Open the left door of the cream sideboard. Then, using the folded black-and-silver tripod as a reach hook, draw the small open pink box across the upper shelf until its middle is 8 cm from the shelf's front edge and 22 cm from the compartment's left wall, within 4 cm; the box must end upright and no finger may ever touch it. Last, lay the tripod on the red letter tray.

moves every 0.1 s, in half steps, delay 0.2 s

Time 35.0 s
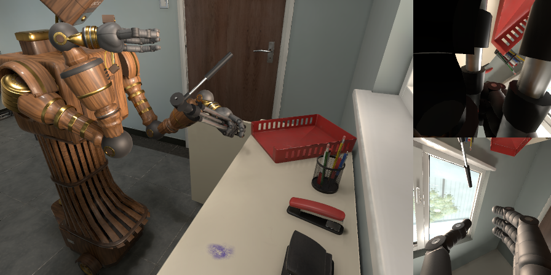C529 R459522438598504517483530594039t500471645i523527646m500527647r477527647e420604430 L525613461555541427569429513000t500511642i523516578m500515578r477514579e431641532

R506600527507476519500 L458542554481482526500t500472489i500474441m500472441r500472440
R501600523506478521500 L455544534478488524500t500473490i500473443m500474440r500473438
R495600523506480521500 L458542520474494523500t500472489i500474441m500472441r500472440
R488600519505482523500 L459536510472498522500t500473490i500473443m500474440r500473438
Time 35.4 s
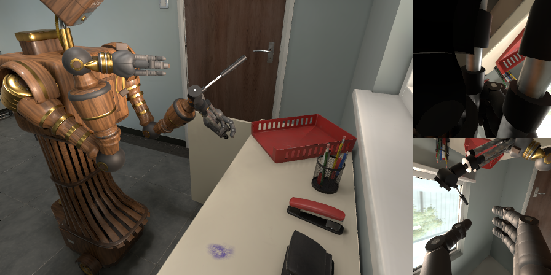C529 R462544445592515536461521590039t500471645i523527646m500527647r477527647e409620433 L518622476559545433577443530000t500511642i523516578m500515578r477514579e422647544

R482600517503482524500 L459526504474500521500t500472489i500474441m500472441r500472440
R478600510500482525500 L458500499480498523500t500473490i500473443m500474440r500473438
R476600503498484527500 L458476495488498525500t500472489i500474441m500472441r500472440
R480600491496488526500 L462470475496504524500t500473490i500473443m500474440r500473438
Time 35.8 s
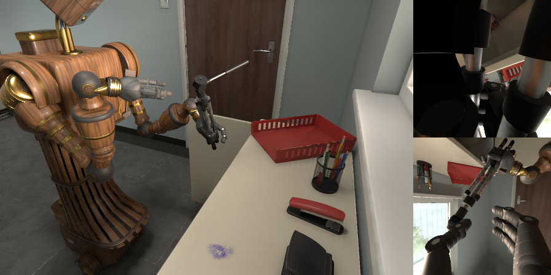C529 R459567450582528550446510584039t500471645i523527646m500527647r477527647e396633436 L509630479554541427583463541000t500511642i523516578m500515578r477514579e412651555

R488600484495492523500 L472480455499514523500t500472489i500474441m500473441r500472440
R500600473496498518500 L480500445494520519500t500473490i500473443m500474440r500473438
R512596464498502512500 L482520446486524517500t500472489i500474441m500472441r500472440
R521592461498506506500 L481528454480524517500t500473490i500473443m500474440r500473438
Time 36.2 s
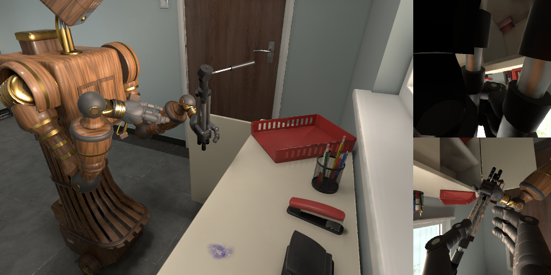C529 R455589449570544556437501578039t500471645i523527646m500527647r477527647e382642432 L500626473545546423589480540000t500511642i523516578m500515578r477514579e413650548

R529588457497510501500 L483524463478524516500t500472489i500474441m500473441r500472440
R536586453498512499500 L483520476481524515500t500473490i500473443m500474440r500473438
R541580452498514499500 L484516484481524515500t500472489i500474441m500472441r500472440
R536564461497512497500 L486514491484518512500t500473490i500473443m500474440r500473438
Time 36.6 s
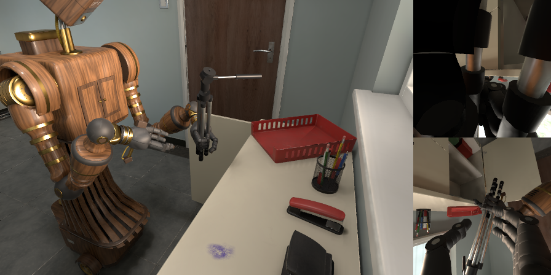C529 R460611440570549553441498580039t500471645i523527646m500527647r477527647e367647430 L496631462525539411597496525000t500511642i523516578m500515578r477514579e414650546

R525544474497510497500 L492508498489512509500t500472489i500474441m500472441r500472440
R513520487 L496502501494508504500t500473490i500473443m500474440r500473438
R503504497 L497498501t500472489i500474441m500473441r500472440
L497498501500500500500t500473490i500473443m500474440r500473438
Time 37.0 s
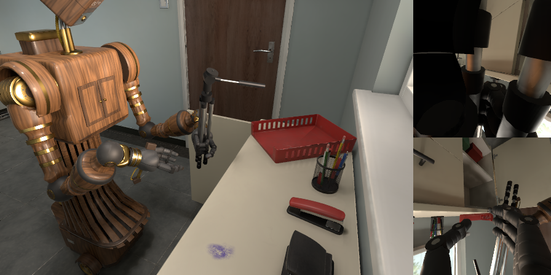C529 R468625432574548546447500585039t500471645i523527646m500527647r477527647e361649430 L493634460509530405599507512000t500511642i523516578m500515578r477514579e417650550

Lt500472489i500474441m500472441r500472440
R498498499 Lt500473490i500473443m500474440r500473438
Lt500472489i500474441m500473441r500472440
Lt500473490i500473443m500474440r500473438
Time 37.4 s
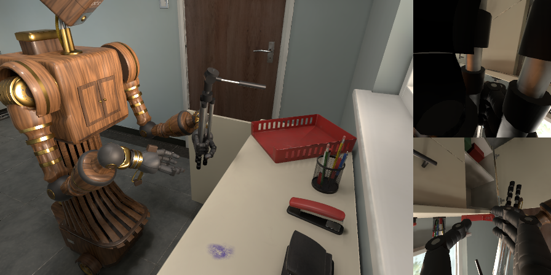C529 R468626431575548545448500585039t500471645i523527646m500527647r477527647e361649431 L493634460507528404599508510000t500511642i523516578m500515578r477514579e417650551

R499504502e499506502 L500504500t500472489i500474441m500472441r500472440e500506500
R499518502e499520502 L499518502t500473490i500473443m500474440r500473438e500520500
R500534500e500534500 L499532502t500472489i500474441m500473441r500472440e500534500
R500546500e497542501 L500544500t500473490i500473443m500474440r500473438e500542500
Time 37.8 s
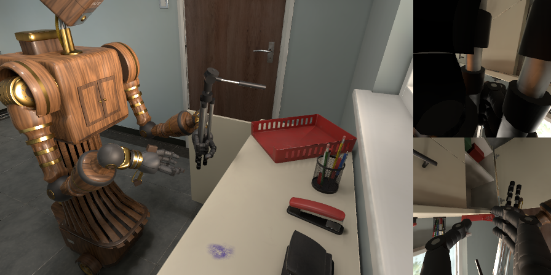C529 R468626431575548545448500585039t500471645i523527646m500527647r477527647e360649431 L493635460508528404599508510000t500511642i523516578m500515578r477514579e417650550

R498552499e494544504 L500550500t500472489i500474441m500472441r500472440e498542499
R498544499e495542503 L498544499t500473490i500473443m500474440r500473438e498542499
R498540499e500540500 L497538501t500472489i500474441m500473441r500472440e500540500
R500538500e500540500 L499536502t500473490i500473443m500474440r500473438e502540501
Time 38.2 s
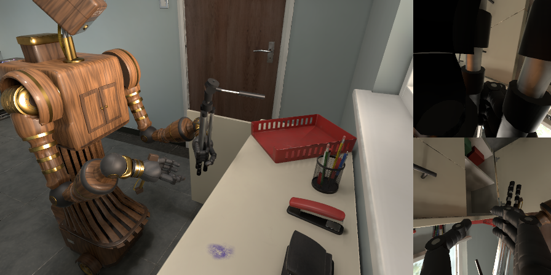C529 R468636431575548545448500585039t500471645i523527646m500527647r477527647e360658431 L493645460507529404599508510000t500511642i523516578m500515578r477514579e417658551

R499538502e501540503 L500536500t500472489i500474441m500472441r500472440e503540499
R499536502e502540501 L500534500t500473490i500473443m500474440r500473438e503540499
R498534499e503540499 L500532500t500472489i500474441m500473441r500472440e503540499
R498526499e506538496 L499524502t500473490i500473443m500474440r500473438e505538497
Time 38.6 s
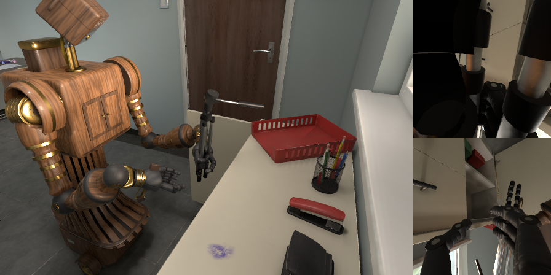C529 R468645431575548545448500585039t500471645i523527646m500527647r477527647e360667431 L493654460507529404599508510000t500511642i523516578m500515578r477514579e416667551

Re505522497 L499510502t500472489i500474441m500472441r500472440e504522499
Lt500473490i500473443m500474440r500473438
Lt500472489i500474441m500473441r500472440
Lt500473490i500473443m500474440r500473438
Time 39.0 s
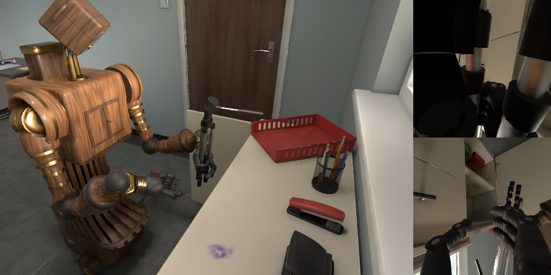C529 R468651431575548545448500586039t500471645i523527646m500527647r477527647e361674430 L493659460507529404599508510000t500511642i523516578m500515578r477514579e417675551

Lt500472489i500474441m500472441r500472440
R500500500 Lt500473490i500473443m500474440r500473438
L498498499t500472489i500474441m500473441r500472440
R500500500 Lt500473490i500473443m500474440r500473438
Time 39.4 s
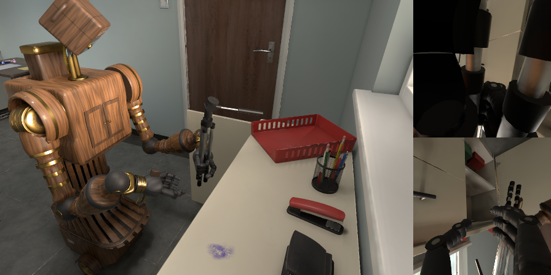C529 R468651431575548545448500586039t500471645i523527646m500527647r477527647e360674430 L493659460507528404599508510000t500511642i523516578m500515578r477514579e417674551

R500508500e499508502 L500506500t500472489i500474441m500472441r500472440e501508498
R499520502e499522502 L499518502t500473490i500473443m500474440r500473438e500520500
R499532502e500534500 L499532502t500472489i500474441m500473441r500472440e500534500
R500542500e497542501 L500542500t500473490i500473443m500474440r500473438e500540500
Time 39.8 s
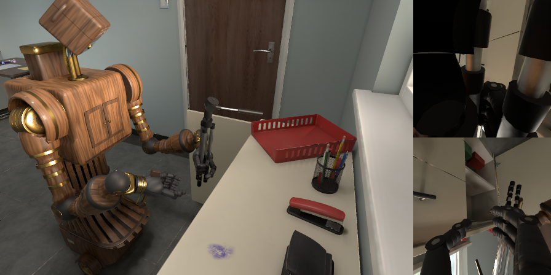C529 R468651431575548545448500585039t500471645i523527646m500527647r477527647e360674431 L493660460507529404599508510000t500511642i523516578m500515578r477514579e417675550

R498550499e495544503 L500548500t500472489i500474441m500472441r500472440e498542499
R498548499e495542503 L498546499t500473490i500473443m500474440r500473438e498542499
R500542500e497542501 L497540501t500472489i500474441m500473441r500472440e500540500
R500538500e500540500 L499536502t500473490i500473443m500474440r500473438e502540501
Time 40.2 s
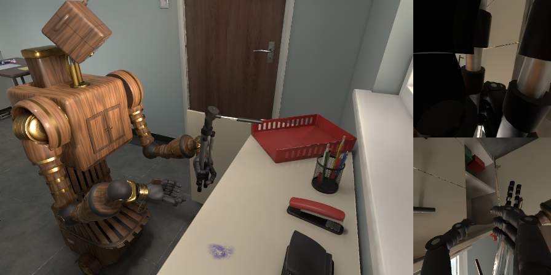C529 R468661431575548545448500585039t500471645i523527646m500527647r477527647e360683431 L493669460507529404599508510000t500511642i523516578m500515578r477514579e417683551

R500538500e500540500 L500536500t500472489i500474441m500472441r500472440e503540499
R498536499e500540500 L500536500t500473490i500473443m500474440r500473438e503540499
R498538499e500540500 L500536500t500472489i500474441m500473441r500472440e503540499
R500538500e500540500 L499536502t500473490i500473443m500474440r500473438e502540501
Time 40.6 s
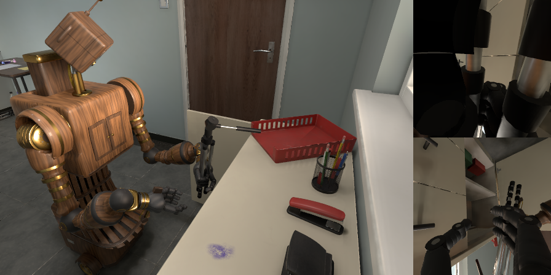C529 R468670431575548545448500585039t500471645i523527646m500527647r477527647e360692431 L493679460507528404599508510000t500511642i523516578m500515578r477514579e416692551

R499538502e501540503 L499536502t500472489i500474441m500472441r500472440e500540500
R499538502e502540501 L500536500t500473490i500473443m500474440r500473438e501540498
R500532500e505540497 L500530500t500472489i500474441m500473441r500472440e503540497
R500518500e506530496 L500516500t500473490i500473443m500474440r500473438e505530497
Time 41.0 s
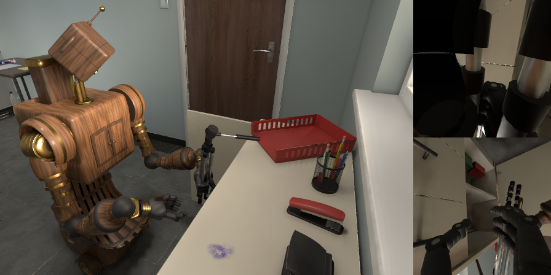C529 R468679431575548545448500585039t500471645i523527646m500527647r477527647e360701431 L493687460507528404599508510000t500511642i523516578m500515578r477514579e416701551

Lt500472489i500474441m500472441r500472440
L497498501t500473490i500473443m500474440r500473438
Lt500472489i500474441m500473441r500472440
Lt500473490i500473443m500474440r500473438
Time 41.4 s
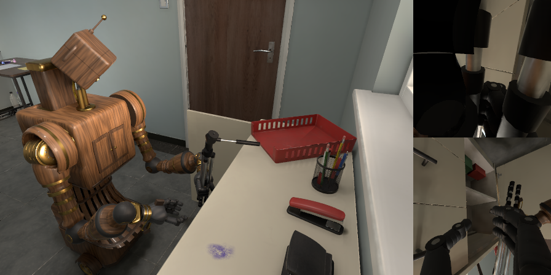C529 R468683431575548545448500585039t500471645i523527646m500527647r477527647e361706431 L493692460508528404599508510000t500511642i523516578m500515578r477514579e417707550

L500498500t500472489i500474441m500472441r500472440
Lt500473490i500473443m500474440r500473438
L490496505t500472489i500474441m500473441r500472440
L474492517498498499500t500473490i500473443m500474440r500473438
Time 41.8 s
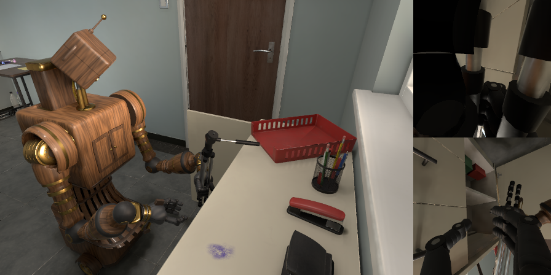C529 R468683431575548545448500585039t500471645i523527646m500527647r477527647e361706431 L493692460507528404599508510000t500511642i523516578m500515578r477514579e417707550

L453488527496496501500t500472489i500474441m500472441r500472440
L433488537494496504500t500473490i500473443m500474440r500473438
R498498499 L421492542495496509500t500472489i500474441m500473441r500472440
R499500496 L413498543494496511500t500473490i500473443m500474440r500473438
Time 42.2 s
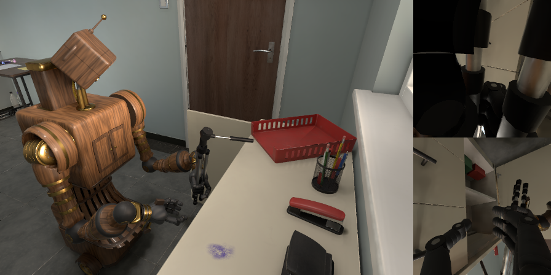C529 R468683432575548546448500585039t500471645i523527646m500527647r477527647e361706431 L483690466510526404599510513000t500511642i523516578m500515578r477514579e408709557

L409506542495496517500t500472489i500474441m500472441r500472440
L411514543496498526500t500473490i500473443m500474440r500473438
L425520537498502531500t500472489i500474441m500473441r500472440
L447524527502504534500t500473490i500473443m500474440r500473439
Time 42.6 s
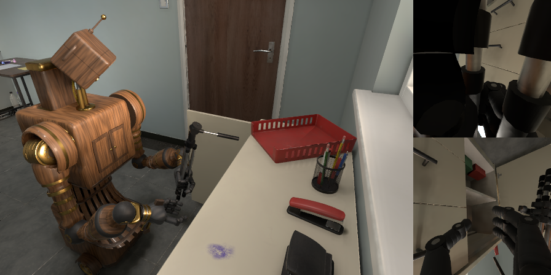C529 R468683431575548545448500585039t500471645i523527646m500527647r477527647e360706430 L466691474510523403597521515000t500511642i523516578m500515578r477514579e393710566

L467528519505506535500t500472489i500474441m500472441r500472440
L479530514505508535500t500473490i500473443m500474440r500473439
R496498501 L486526512506508533500t500472489i500474441m500472441r500472440
R503500503 L494524511506508533500t500473490i500473443m500474440r500473439
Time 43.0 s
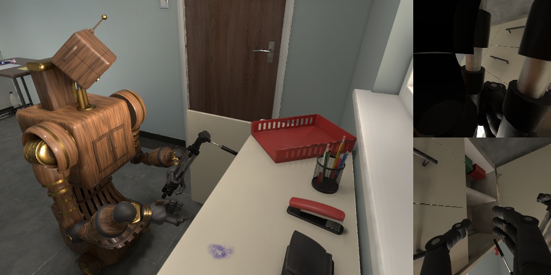C529 R468684431575548545448500586039t500471645i523527646m500527647r477527647e360706430 L456697479500526403588546513000t500511642i523516578m500515578r477514579e385708576

R506500502 L503522509506508533500t500472489i500474441m500473441r500472440
R504500501 L508516509507508532500t500473490i500473443m500474440r500473439
L508508509507510532500t500472489i500474441m500472441r500472440
R499498502 L510500507507512532500t500473490i500473443m500474440r500473439
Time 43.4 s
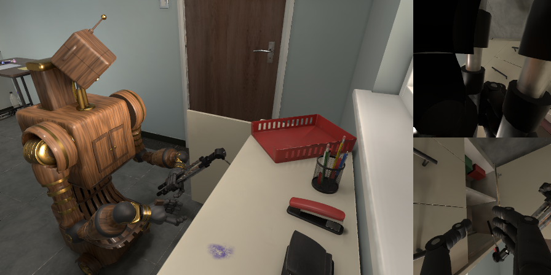C529 R468684431575548545448500585039t500471645i523527646m500527647r477527647e360706431 L454703481487528405572568510000t500511642i523516578m500515578r477514579e390708580

L515488505505514529500t500472489i500474441m500472441r500472440
L525474500505514529500t500473490i500473443m500474440r500473439
R499500497 L534456498508516528500t500472489i500474441m500472441r500472440
L545436498508518528500t500473490i500473443m500474440r500473439
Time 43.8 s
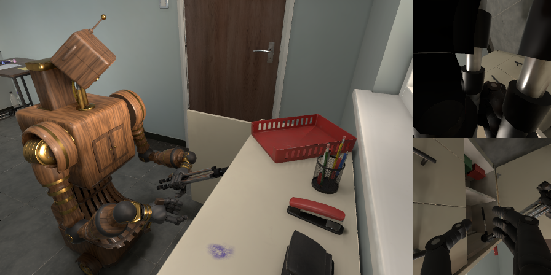C529 R468683431575548545448500585039t500471645i523527646m500527647r477527647e361706431 L457702483472526408553584508000t500511642i523516578m500515578r477514579e400708580

R498500499 L552418496507518523500t500472489i500474441m500472441r500472440
L554408494507518519500t500473490i500473443m500474440r500473439
R499498502 L558412489503516518500t500472489i500474441m500472441r500472440
R499498502 L566426477496508518500t500473490i500473443m500474440r500473439
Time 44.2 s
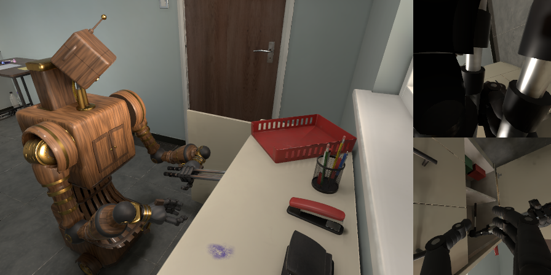C529 R468684431575548545448500586039t500471645i523527646m500527647r477527647e360706430 L467687482454523414534594507000t500511642i523516578m500515578r477514579e421705572

L575442463491502516500t500472489i500474441m500472441r500472440
L580458452484496512500t500473490i500473443m500474440r500473439
L577470449482492509500t500473489i500474441m500472441r500472440
L569478455485490508500t500473490i500473443m500474440r500473439
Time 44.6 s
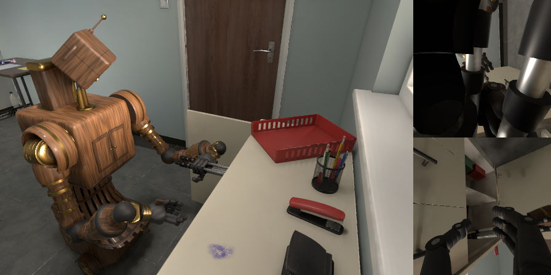C529 R468684431575548545448500586039t500471645i523527646m500527647r477527647e360706431 L482672476446512416518598502000t500511642i523516578m500515578r477514579e440698560

L556482463486492506500t500473489i500474441m500472441r500472440
L545488472489494503500t500474490i500473443m500474440r500473439
L529492482494494500500t500473489i500474441m500472441r500472440
Lt500474490i500473443m500474440r500473439
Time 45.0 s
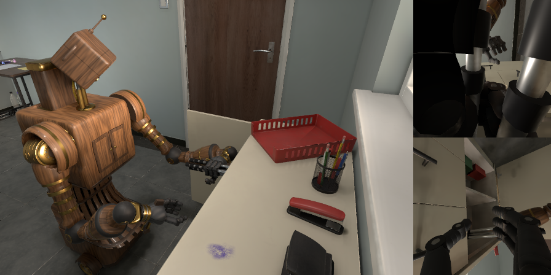C529 R468684431575548545448500585039t500471645i523527646m500527647r477527647e360706431 L497668467450497414510599491000t500511642i523516578m500515578r477514579e448691549

Lt500473489i500474441m500472441r500472440
Lt500474491i500473443m500474440r500473439
L500498500i500474441m500472441r500472440
L500498500499500496500t500473489i500473443m500474440r500473439
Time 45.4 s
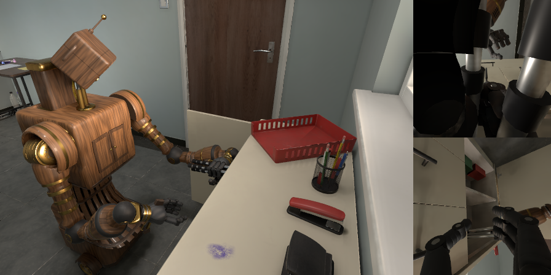C529 R468684431575548545448500585039t500471645i523527646m500527647r477527647e360706431 L499667465452495413509599490000t500511642i523516578m500515578r477514579e450690547

L508494494497498497500t500473490i500474441m500472441r500472440
L521492486492498499500t500473489i500473443m500474440r500473439
L539488477489496503500t500474490i500474441m500472441r500472440
L552486468488494505500t500473489i500473443m500474440r500473439
L560484465486492506500t500474490i500474441m500472441r500472440
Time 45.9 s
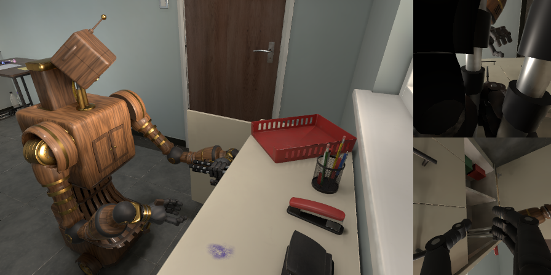C529 R468684431575548545448500585039t500471645i523527646m500527647r477527647e360706431 L502667464452492412508599487000t500511642i523516578m500515578r477514579e451688546

L562486463484492505500t500473489i500473443m500474440r500473439
L552502468486494504500t500474491i500474441m500472441r500472440
L537526476491496501500i500473443m500474440r500473439
L521542488496496499500i500474441m500472441r500472440
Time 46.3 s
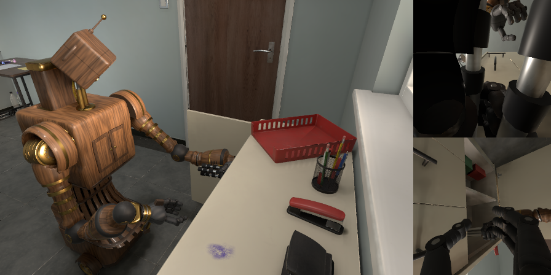C529 R468684431575548545448500585039t500471645i523527646m500527647r477527647e360706431 L515664457458479412501597476000t500510641i523516578m500515578r477514579e459679538

L508544496i500473443m500474440r500473439
L500538500t500472489i500474441m500472441r500472440
L498528499t500472489i500473443m500474440r500473439
L497516503i500474441m500472441r500472440
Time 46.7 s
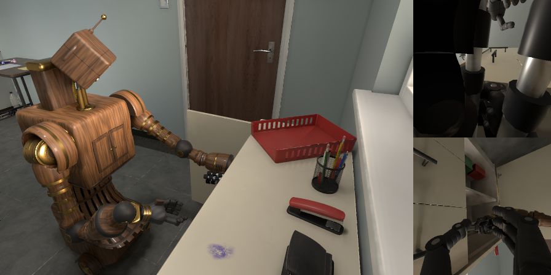C529 R468684431575548545448500585039t500471645i523527646m500527647r477527647e360706431 L520672453460474412499596472000t500512642i523516578m500515578r477514579e464670534

L491506508506500496500i500473443m500474440r500473439
L487498513508500494500t500473490i500474441m500472441r500472440
L484494518509502492500t500472489i500473443m500474440r500473439
L476494528513502492500i500474441m500472441r500472440
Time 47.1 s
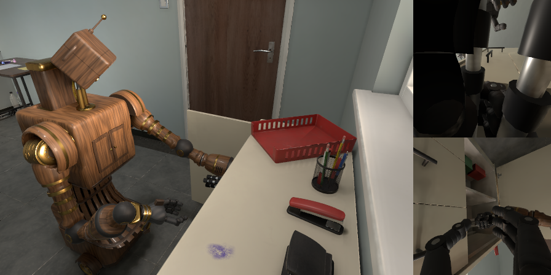C529 R468684431575548545448500585039t500471645i523527646m500527647r477527647e360706431 L519677454460476411499597474000t500511642i523516578m500515578r477514579e463673535

L467496538518502491500i500473443m500474440r500473439
L458498547520502490500i500474441m500473441r500472440
L451498554523504486500t500473490i500473443m500474440r500473439
L448500557526504485500t500473489i500474441m500472441r500472440
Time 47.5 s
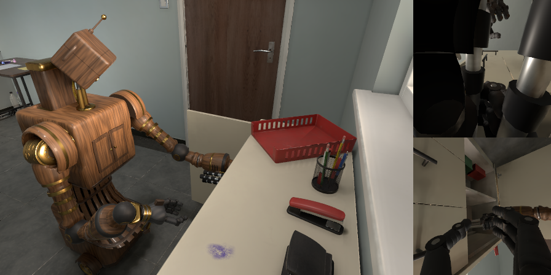C529 R468684431575548545448500585039t500471645i523527646m500527647r477527647e360706431 L514677460459486410502599483000t500511642i523516578m500515578r477514579e458681541

L449502559525504487500t500474490i500473443m500474440r500473439
L449504559523506486500t500473489i500474441m500473441r500472440
L449508559524506485500t500474490i500473443m500474440r500473439
L449510561524506485500t500473489i500474441m500472441r500472440
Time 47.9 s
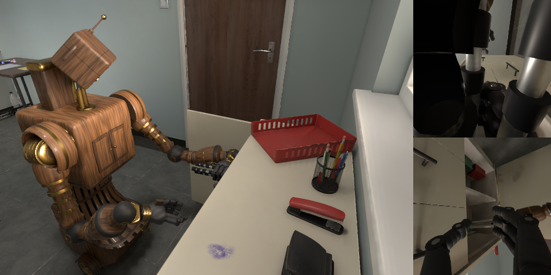C529 R468684431575548545448500585039t500471645i523527646m500527647r477527647e360706431 L503678472457506410508600503000t500511642i523516578m500515578r477514579e450691554

L449510561523506486500t500474491i500473443m500474440r500473439
L454510557521506488500t500473489i500474441m500473441r500472440
L461510549518506489500i500473443m500474440r500473439
L471508539514506490500t500474490i500474441m500473441r500472440
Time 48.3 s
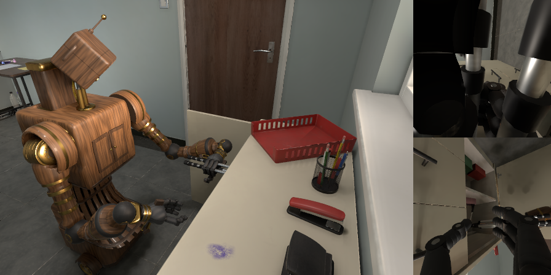C529 R468684431575548545448500585039t500471645i523527646m500527647r477527647e360706431 L492681485455526415516597521000t500510641i523516578m500515578r477514579e444694568

L479506527509504490500t500473489i500473443m500474440r500473439
L488502517504502493500i500474441m500472441r500472440
L495500509502502494500t500474491i500473443m500474440r500473439
Li500474441m500473441r500472440
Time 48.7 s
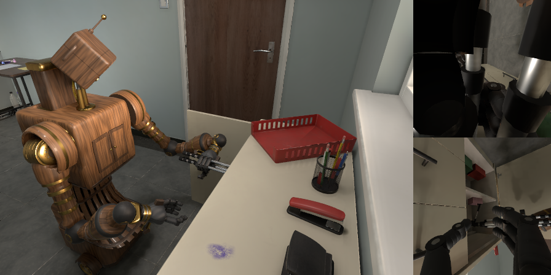C529 R468684431575548545448500585039t500471645i523527646m500527647r477527647e360706431 L485684494454537420521593531000t500510641i523516578m500515578r477514579e441694577

Lt500473489i500473443m500474440r500473439
Lt500473489i500474441m500473441r500472440
L499492497t500473490i500473443m500474440r500473439
L497482495500498494500t500473489i500474441m500473441r500472440
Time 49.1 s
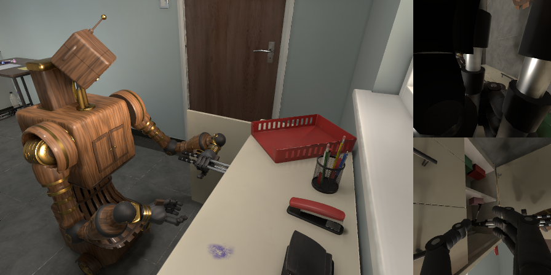C529 R468684431575548545448500585039t500471645i523527646m500527647r477527647e360706431 L485685495453538420522592532000t500511642i523516578m500515578r477514579e441694578

L494468492497498491500t500474490i500473443m500474440r500473439
L486452491494500487500t500473489i500474441m500473441r500472440
L466446495490502491500t500474490i500473443m500474440r500473439
L442456504487506500500t500473489i500474441m500473441r500472440
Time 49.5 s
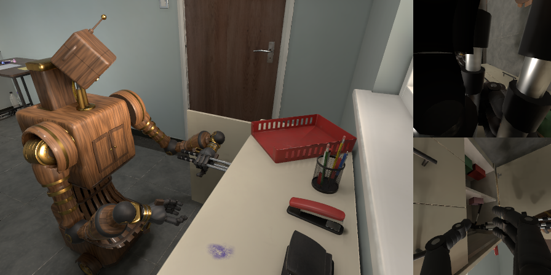C529 R468684431575548545448500585039t500471645i523527646m500527647r477527647e360706431 L484680494455539419524592530000t500511642i523516578m500515578r477514579e441694577

L420468514482510509500t500474491i500473443m500474440r500473439
L402474519478516516500i500474441m500473441r500472440
L392470522474520523500t500473489i500473443m500474440r500473439
L393458525471522526500t500473490i500474441m500472441r500472440
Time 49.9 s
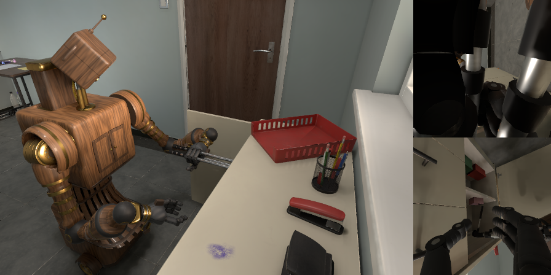C529 R468684431575548545448500585039t500471645i523527646m500527647r477527647e360706431 L466670496447525419520597517000t500511642i523516578m500515578r477514579e435695586

L405446528464522526500t500473489i500473443m500474440r500473439
L423432532458522526500t500474490i500474441m500473441r500472440
L445420533452520526500t500473489i500473443m500474440r500473439
L473410533450516526500t500474490i500474441m500472441r500472440
